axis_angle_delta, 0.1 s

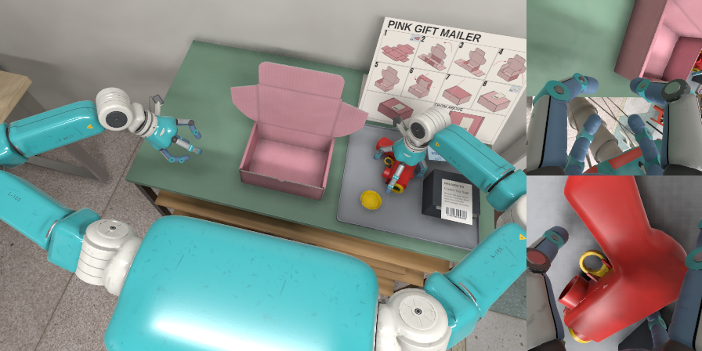R 509 -307 846, 1 1 -100, -26 -97 -1, 112, tips 0 -64 124, 97 0 108, 0 61 123, -97 0 107. L 362 251 986, 20 -54 -82, 86 -30 41, 47, tips 0 30 123, 30 0 124, 0 -30 123, -31 0 124. Base. Camera -26 -52 1723, 42 12 -90, 24 -97 -2

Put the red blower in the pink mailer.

right position: 0.0 0.0 0.0; gripper: 10.5; thumb: 0.0 0.9 0.1; index: 0.0 0.0 0.0; middle: 0.0 -0.9 0.1; ring: 0.5 0.0 0.4
left position: 0.0 0.0 0.0; gripper: 4.7; thumb: 0.0 0.0 0.1; index: 0.0 0.0 0.0; middle: 0.0 0.0 0.0; ring: 0.0 0.0 0.0
base: 0.0 0.0 0.0
